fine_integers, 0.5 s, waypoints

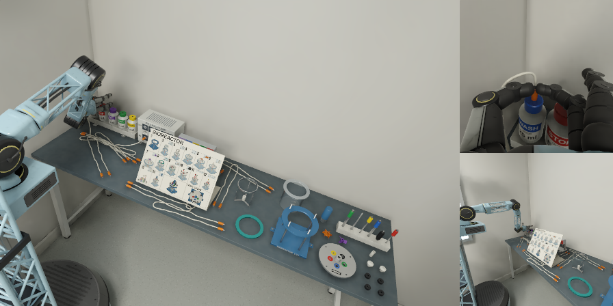R 940 295 965, 97 25 -5, 25 -97 3, 0, tips 0 -15 159, 30 96 176, 0 8 163, -30 95 175. Base. Camera -469 -833 2015, 77 12 -62, 28 -94 17
94022,29523,96522,-21477,-3012,-20590,24,0,-1541,15935,3034,9553,17617,0,813,16298,-3034,9510,17541,0,0,0

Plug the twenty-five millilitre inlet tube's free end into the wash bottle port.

93831,29465,95122,-21590,-3016,-20491,3,0,921,14157,3034,9619,17583,0,-2880,13104,-3034,9438,17569,15,0,-4
